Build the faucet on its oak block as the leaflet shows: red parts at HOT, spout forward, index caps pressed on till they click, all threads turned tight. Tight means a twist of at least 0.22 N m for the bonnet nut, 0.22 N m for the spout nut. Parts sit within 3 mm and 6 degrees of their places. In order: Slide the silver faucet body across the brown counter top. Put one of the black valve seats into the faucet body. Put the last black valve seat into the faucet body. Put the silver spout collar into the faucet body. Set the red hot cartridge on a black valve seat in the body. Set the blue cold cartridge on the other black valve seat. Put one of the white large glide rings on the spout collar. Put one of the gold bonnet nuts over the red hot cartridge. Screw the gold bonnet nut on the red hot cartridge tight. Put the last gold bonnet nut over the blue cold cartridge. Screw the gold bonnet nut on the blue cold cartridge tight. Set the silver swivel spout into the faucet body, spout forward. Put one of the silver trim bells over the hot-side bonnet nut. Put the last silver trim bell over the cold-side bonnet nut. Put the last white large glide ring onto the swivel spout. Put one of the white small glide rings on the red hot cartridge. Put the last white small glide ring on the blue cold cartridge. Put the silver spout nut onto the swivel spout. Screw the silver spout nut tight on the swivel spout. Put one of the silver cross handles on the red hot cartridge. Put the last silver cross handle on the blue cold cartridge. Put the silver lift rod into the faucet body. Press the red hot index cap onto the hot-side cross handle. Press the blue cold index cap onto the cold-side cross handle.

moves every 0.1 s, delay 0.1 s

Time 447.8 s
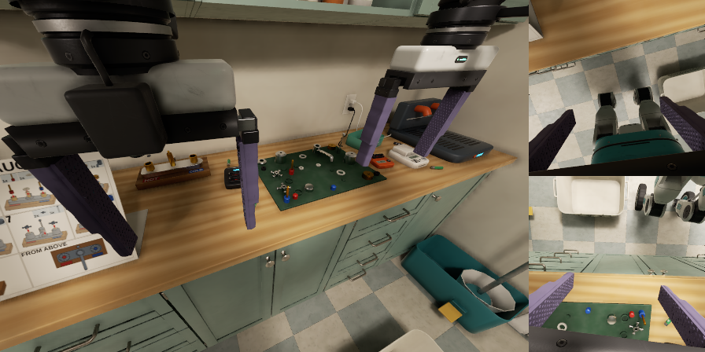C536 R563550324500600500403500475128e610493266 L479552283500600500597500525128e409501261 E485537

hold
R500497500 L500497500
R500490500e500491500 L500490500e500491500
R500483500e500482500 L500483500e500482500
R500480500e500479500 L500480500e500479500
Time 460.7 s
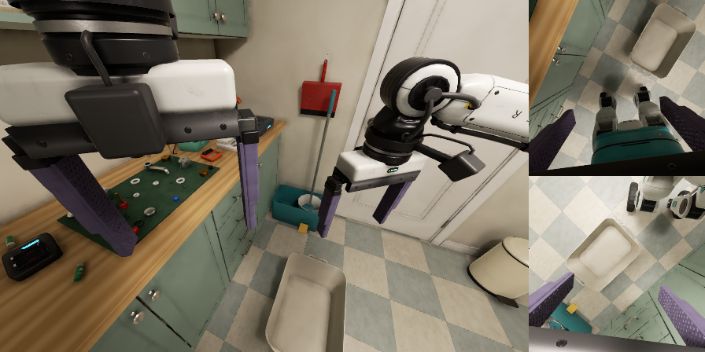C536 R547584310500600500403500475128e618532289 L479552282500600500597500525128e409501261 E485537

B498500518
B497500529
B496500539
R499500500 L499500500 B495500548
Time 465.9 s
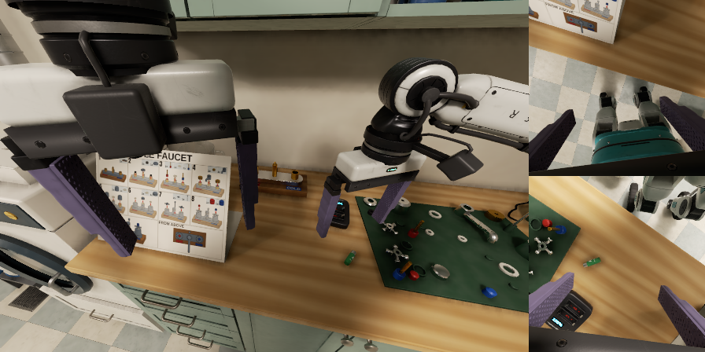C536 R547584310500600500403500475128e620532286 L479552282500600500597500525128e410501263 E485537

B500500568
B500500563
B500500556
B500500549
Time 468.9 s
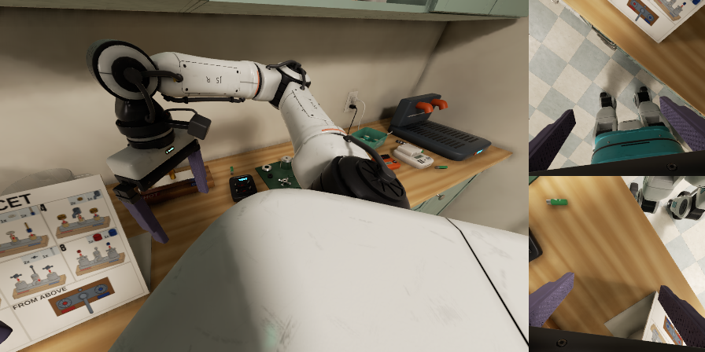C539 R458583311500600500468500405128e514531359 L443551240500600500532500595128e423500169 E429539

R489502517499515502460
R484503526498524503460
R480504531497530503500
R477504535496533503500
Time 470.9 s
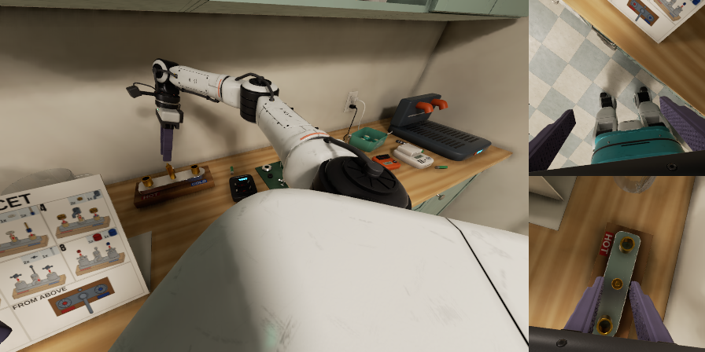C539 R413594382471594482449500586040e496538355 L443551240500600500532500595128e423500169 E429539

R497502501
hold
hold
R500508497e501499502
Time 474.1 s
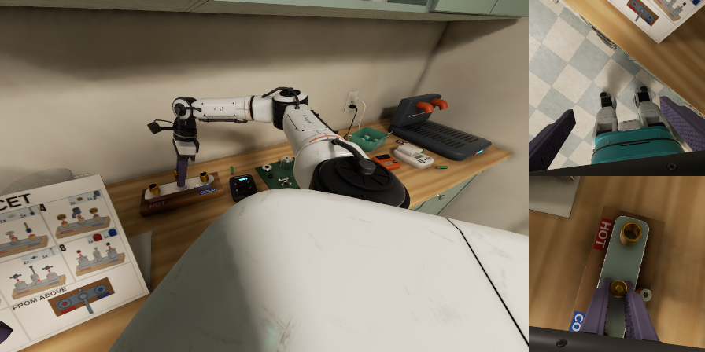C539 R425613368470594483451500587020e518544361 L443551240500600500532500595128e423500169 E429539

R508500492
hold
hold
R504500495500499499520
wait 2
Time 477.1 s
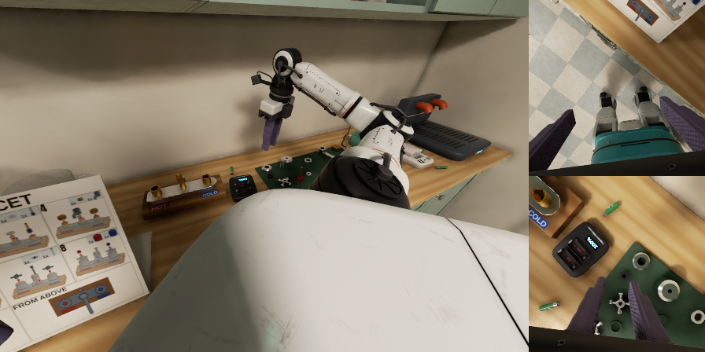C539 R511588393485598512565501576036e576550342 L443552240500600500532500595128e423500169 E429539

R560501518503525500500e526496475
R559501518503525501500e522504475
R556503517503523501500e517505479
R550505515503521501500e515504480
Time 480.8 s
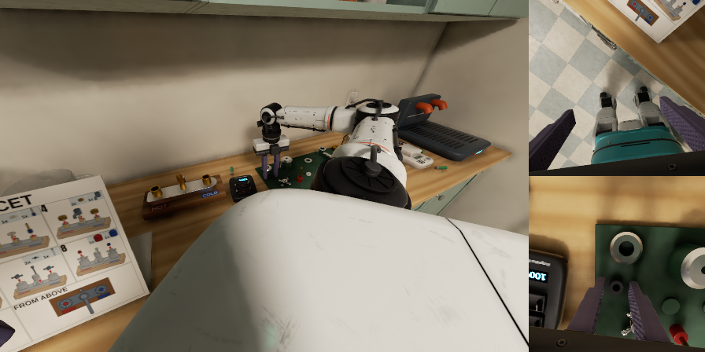C539 R507626396500600501595500532023e566548349 L443552240500600500532500595128e423500169 E429539

hold
hold
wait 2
R498488499e500504500
R495476498
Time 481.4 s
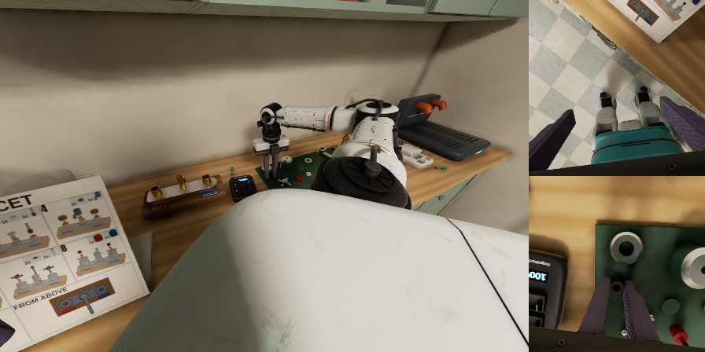C539 R507624395500600501595500532021e566548349 L443552240500600500532500595128e423500169 E429539

R487468494
R476466489500499500500
R464469483
R455474479499498499500
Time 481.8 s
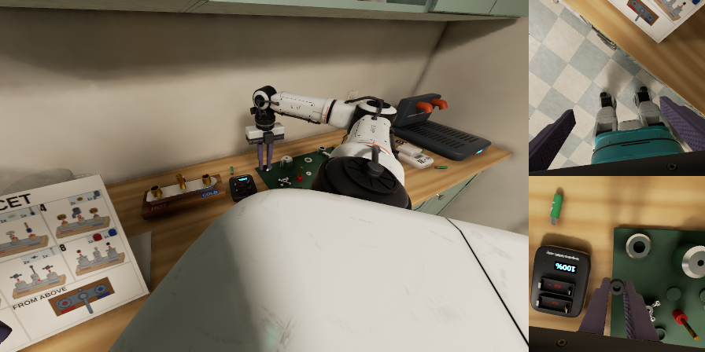C539 R499611392500600501594500533021e564548351 L443551240500600500532500595128e423500169 E429539

R451480477
R448485476500498500500
R447487476
R448487476500498501500
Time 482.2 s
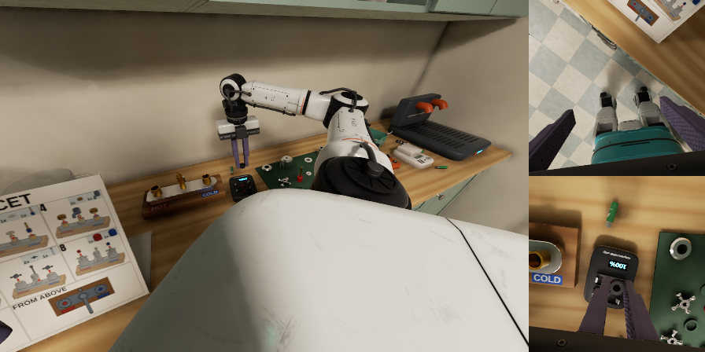C539 R474602381501600501593499536021e545544358 L443551240500600500532500595128e423500169 E429539

R447487476
R446488477500498500500e453489505
R446489478500498500500e452486502
R445489478500498501500e451487498
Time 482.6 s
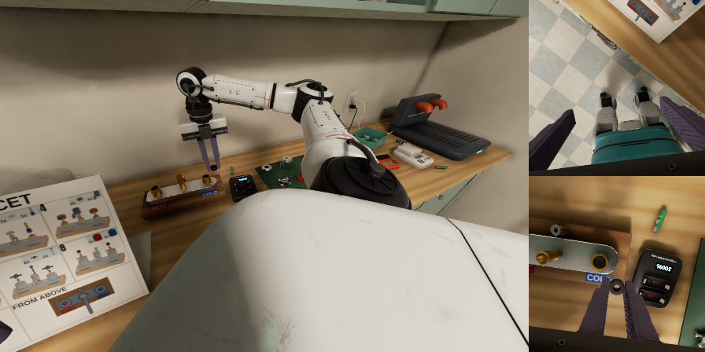C539 R454597372501600501592499538021e530541361 L443551240500600500532500595128e423500169 E429539

R445492479e449490494
R444494481500498501500e447492490
R443497484e446495486
R444502486501498501500
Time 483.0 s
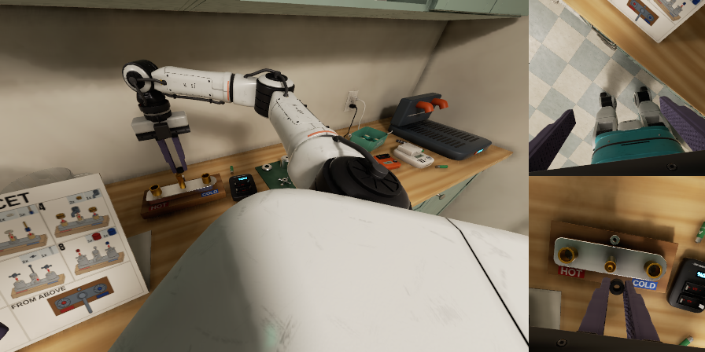C539 R426594362501600500591499541021e500535356 L443551240500600500532500595128e423500169 E429539

R450512490
R459519494501499501500
R475522497
R490520499
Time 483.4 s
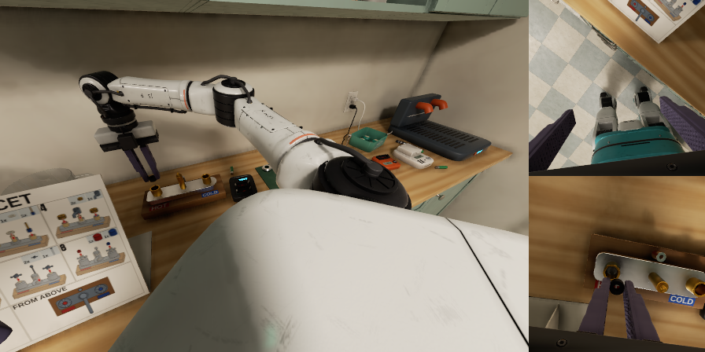C539 R409599358501600501591499542021e485537349 L443551240500600500532500595128e423500169 E429539

R498513501
hold
hold
hold
R499505503499500499500
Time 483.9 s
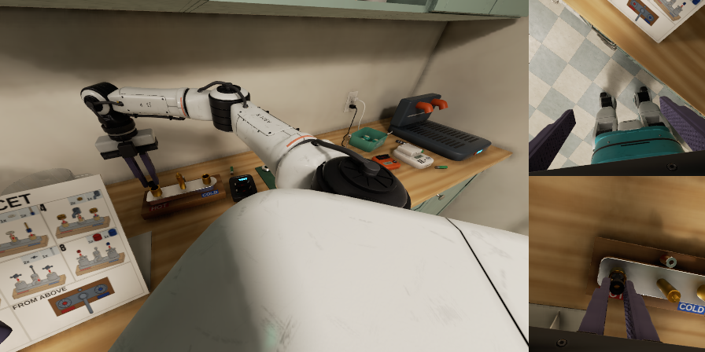C539 R408604358500600501591500542021e482539348 L443551240500600500532500595128e423500169 E429539

R498511504
R498513503
R499510502
R500506501
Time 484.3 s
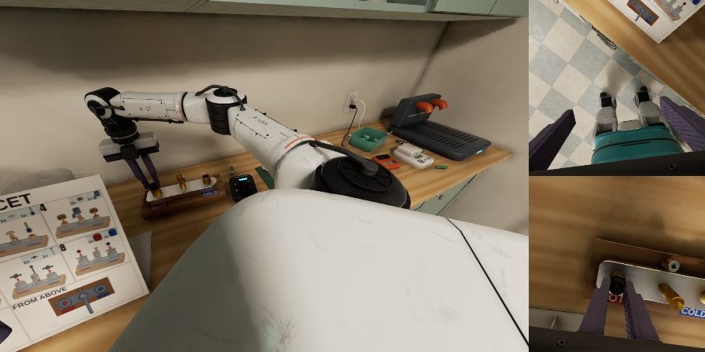C539 R407608359501600500591499542021e481541347 L443551240500600500532500595128e423500169 E429539

hold
hold
R500499501
R500495501
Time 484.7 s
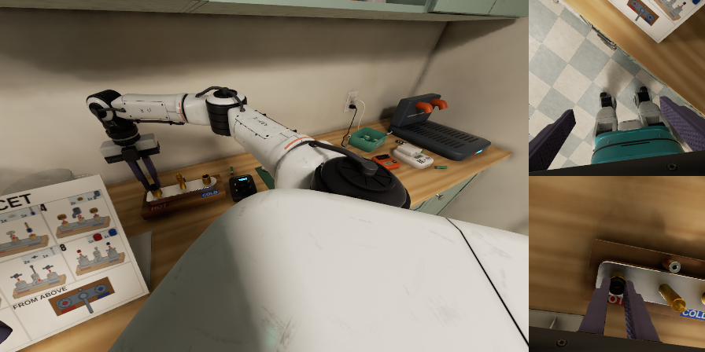C539 R407608359501600500591499542021e481541347 L443551240500600500532500595128e423500169 E429539

R500494500
hold
hold
hold
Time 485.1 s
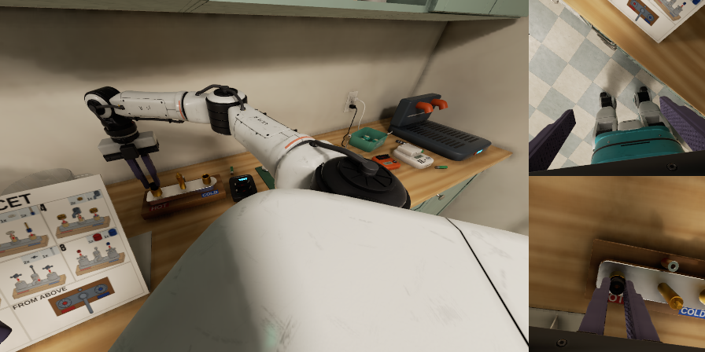C539 R407606359500600500591499542021e481540347 L443551240500600500532500595128e423500169 E429539

R500505501
R500509501
R499508500
R499505500
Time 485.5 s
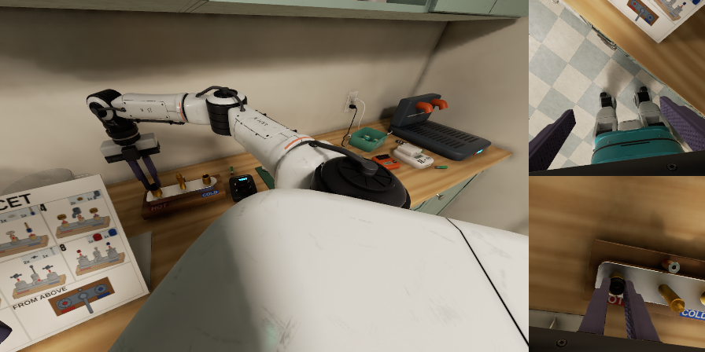C539 R407608360500600501591499542021e481541348 L443551240500600500532500595128e423500169 E429539

hold
hold
R500500500
R500496500
R500495501
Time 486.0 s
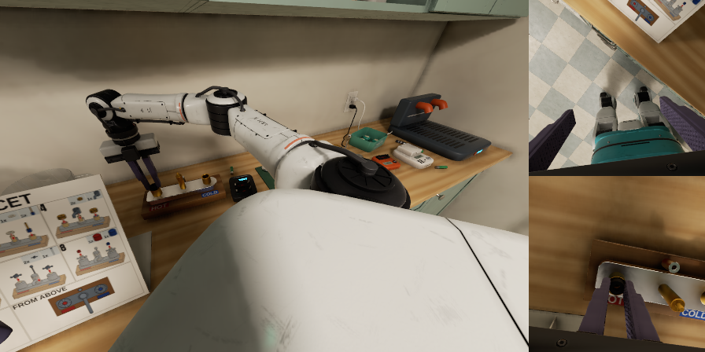C539 R407608359501600501591499542021e481541347 L443551240500600500532500595128e423500169 E429539

hold
hold
hold
R499501499
R499502498
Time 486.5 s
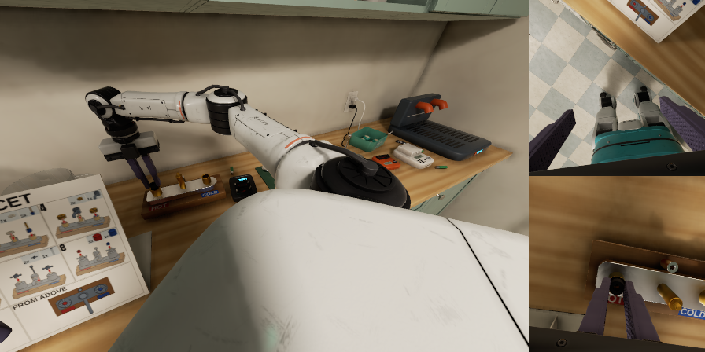C539 R407607360500600500591499542021e481541347 L443551240500600500532500595128e423500169 E429539

R499502499500500501500
R500502500
hold
R500500500
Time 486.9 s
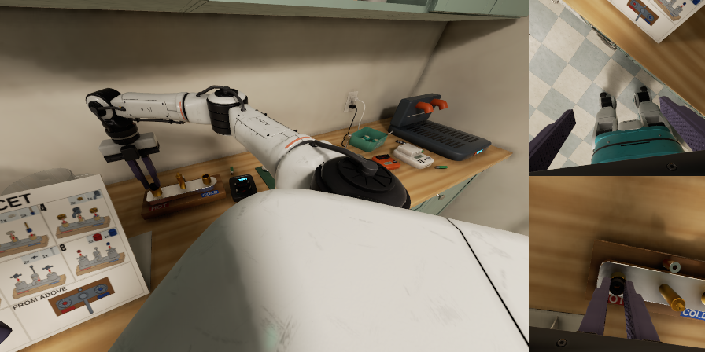C539 R407607359500600500591500542021e481541348 L443551240500600500532500595128e423500169 E429539

hold
R500501500
R501503500
R501504500
R500504500
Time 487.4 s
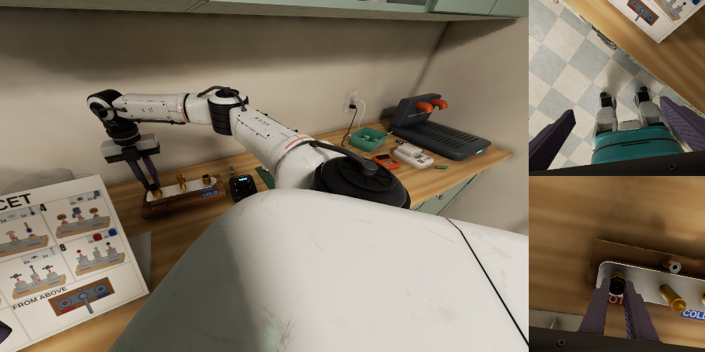C539 R407608359499600500591500542021e482541348 L443551240500600500532500595128e423500169 E429539

hold
hold
hold
R499500500500500500511
hold
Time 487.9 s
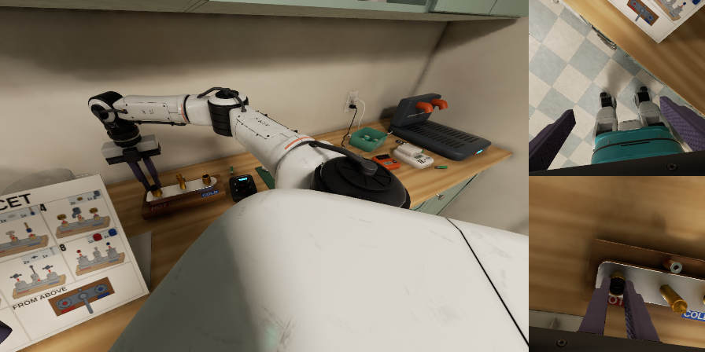C539 R407609359500600500591500542021e482542348 L443551240500600500532500595128e423500169 E429539

hold
hold
R501497500
R501488501
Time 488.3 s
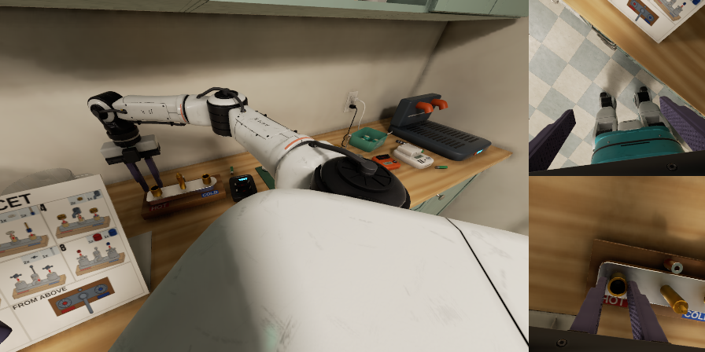C539 R407609359500600500591500542032e481542348 L443551240500600500532500595128e423500169 E429539

R503477501
R513470503501501500500
R526468507501503500504
R540475511500505499500
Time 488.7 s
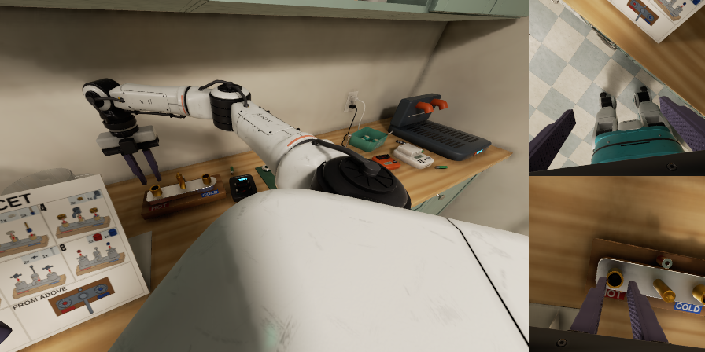C539 R411598360500600501591500541032e488537351 L443551240500600500532500595128e423500169 E429539

R550484513500506499500
R555493514501506499500
R557498515501506499500
R558500515500507499500
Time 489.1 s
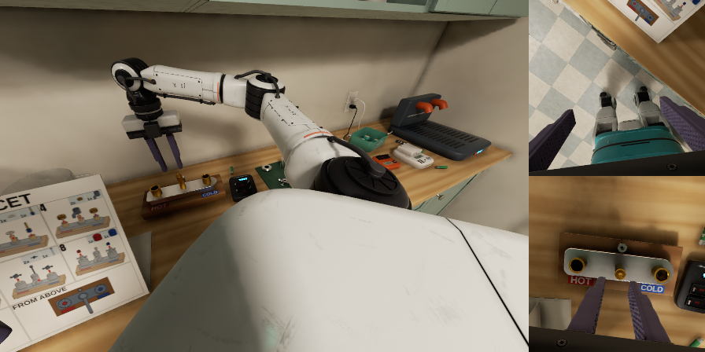C539 R433592366500600503594499533036e510537359 L443551240500600500532500595128e423500169 E429539

R558501515500507499500
R558502515500506498500
R558502515500506498500
R558502515501507499500
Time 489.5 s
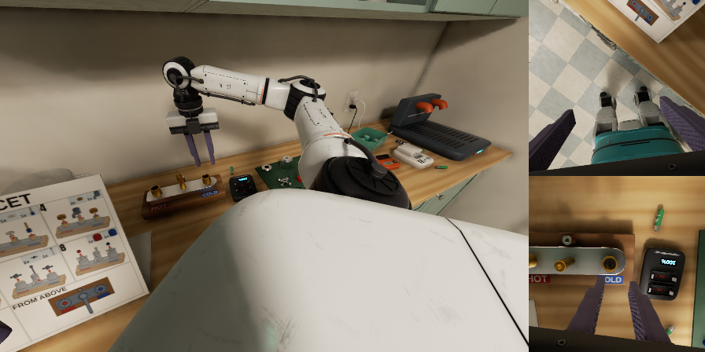C539 R458593373501600504597498523036e533541361 L443551240500600500532500595128e423500169 E429539

R559502514501507499500
R558503513500507499500
R558504513500507499500e543513484
R558504513501506499500e542515481
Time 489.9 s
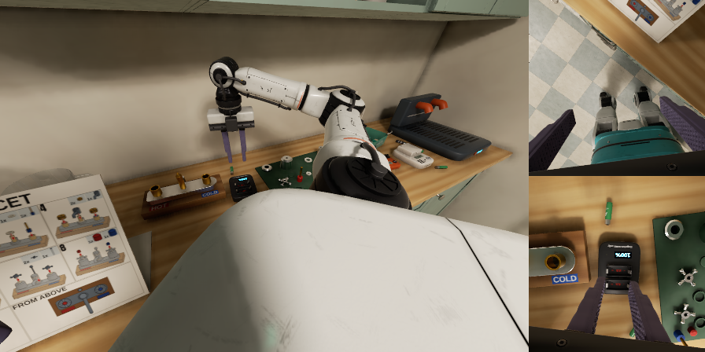C539 R484594379502600505599498512036e555546355 L443551240500600500532500595128e423500169 E429539

R557504511501506499500e540512479
R557505510501507499500e541502475
R558506510501507499500e541488472
R558506510501507499500e539482469
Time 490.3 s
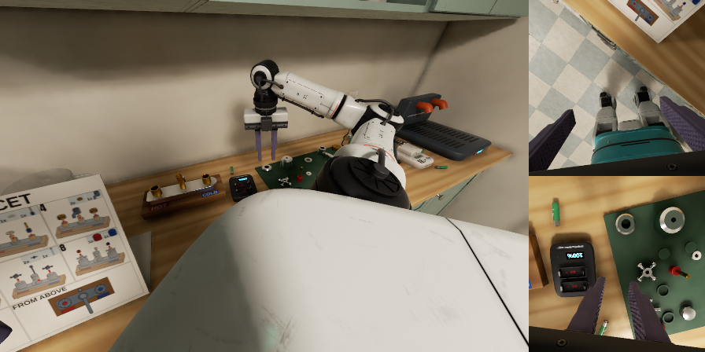C539 R509596384503600507600497503036e574547344 L443551240500600500532500595128e423500169 E429539

R558506510501507499500e533489470
R558506510502506500500
R558507508502506499500
R558508507501507499500e521504470
